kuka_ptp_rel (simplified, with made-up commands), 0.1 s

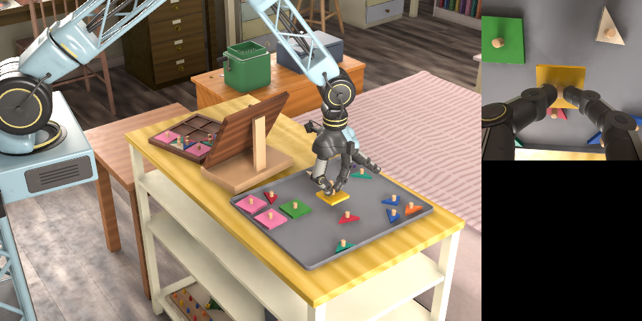R joints 10 51 -6 94 7 35 -30, 747 -179 72, 1 -1 -100, 98 18 1, 5, tips 0 -17 176, 30 126 156, 0 11 179, -30 126 156. Torso joints 575. Base. Camera -34 -1352 983, 35 79 -51, 90 -43 -4

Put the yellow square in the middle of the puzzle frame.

PTP_REL {A1 -1.43, A2 -0.57, A3 -0.21, A4 -0.80, A5 -0.05, A6 1.39, A7 1.40}
GRIP(0.0)
